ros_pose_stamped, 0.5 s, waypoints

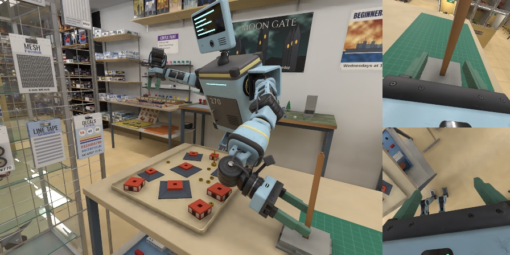R 438 -278 314, 17 0 -98, 0 -100 0, 110. L 520 714 68, -31 91 -29, 95 32 -1, 74. Base. Camera 976 865 386, -58 -78 -25, -81 59 3
right_pose: {position: {x: 0.4382, y: -0.2780, z: 0.3141}, orientation: {x: -0.996, y: 0.002, z: -0.087, w: 0.002}}
right_gripper: {position: 0.1100}
left_pose: {position: {x: 0.5198, y: 0.7138, z: 0.0681}, orientation: {x: -0.471, y: -0.650, z: -0.346, w: 0.485}}
left_gripper: {position: 0.0739}
base: {forward: 0.0000, left: 0.0000, turn_left: 0.000}

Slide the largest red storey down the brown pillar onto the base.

right_pose: {position: {x: 0.4382, y: -0.2781, z: 0.3140}, orientation: {x: -0.996, y: 0.002, z: -0.087, w: 0.002}}
left_pose: {position: {x: 0.5412, y: 0.5296, z: 0.0811}, orientation: {x: -0.541, y: -0.684, z: -0.302, w: 0.386}}
base: {forward: 0.0000, left: -0.0001, turn_left: 0.000}
